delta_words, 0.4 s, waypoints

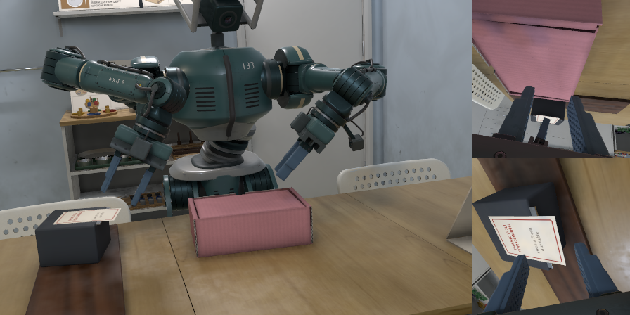R -241 271 1004, -48 85 -19, 87 50 3, 51. L 75 253 1029, -67 74 0, -2 -2 -100, 38. Base. Camera 398, -1 21 98, 100 6 0

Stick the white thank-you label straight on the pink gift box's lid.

R left 32 down 31 near 9 L down 1 tipaway 0 B500500500
